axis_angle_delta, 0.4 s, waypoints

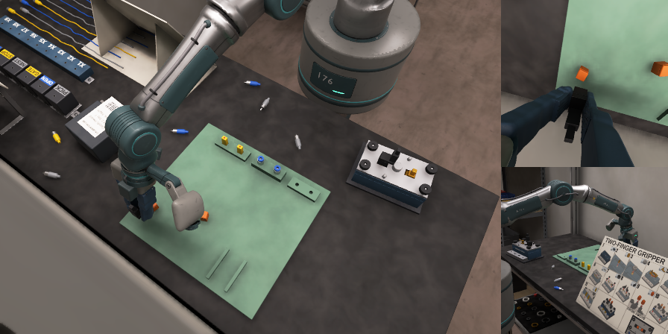R 825 -177 60, 27 0 -96, 3 100 1, 21. Base. Camera 948 195 810, -41 -27 -87, -53 85 -1

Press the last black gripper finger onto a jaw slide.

position: -6.9 11.3 5.2; rotation: 0.05 0.14 -0.99 16.3; gripper: 0.0
base: 0.0 0.0 0.0
